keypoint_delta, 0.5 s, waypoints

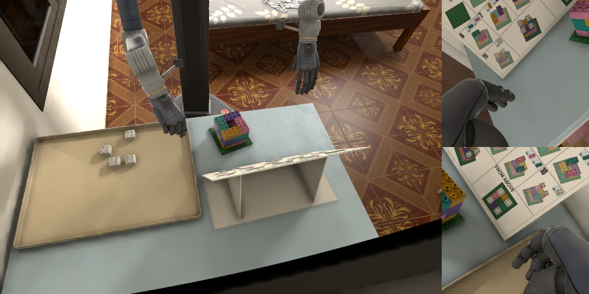R -119 711 531, -1 100 -1, 65 0 -76, 23, tips 15 21 125, 15 74 126, 6 43 74, -10 40 66, -21 39 59. L 310 703 768, 0 100 0, -3 0 100, 96, tips 15 12 123, 21 -106 124, 4 -106 125, -12 -107 122, -28 -104 102. Base. Camera 836, 3 84 55, 100 -4 0

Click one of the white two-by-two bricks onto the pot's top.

R357569447474496496436496487t500500500i500500500m500500500r500500500l499500500 L500500500500500500500500500t500500500i500500500m500500500r500500500 B500500500
